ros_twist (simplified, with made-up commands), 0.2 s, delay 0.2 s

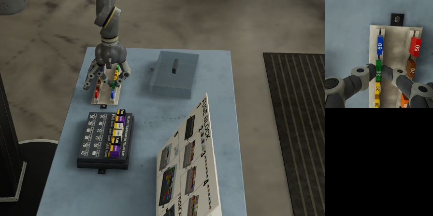R 445 -98 906, 0 0 -100, -100 9 0, 2, tips 0 -15 175, 30 98 175, 0 11 177, -30 98 175. Camera 574 -1607 2027, 3 77 -64, 100 -4 0

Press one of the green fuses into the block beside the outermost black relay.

twist: {linear: {x: -0.011, y: -0.101, z: 0.138}, angular: {x: 0.00, y: 0.00, z: 0.00}}
gripper: {position: 0.000}
thumb: {thumb_x: 0.000, thumb_y: 0.000, thumb_z: 0.000}
index: {index_x: 0.000, index_y: -0.007, index_z: 0.003}
middle: {middle_x: 0.000, middle_y: 0.000, middle_z: 0.000}
ring: {ring_x: 0.000, ring_y: -0.005, ring_z: 0.003}
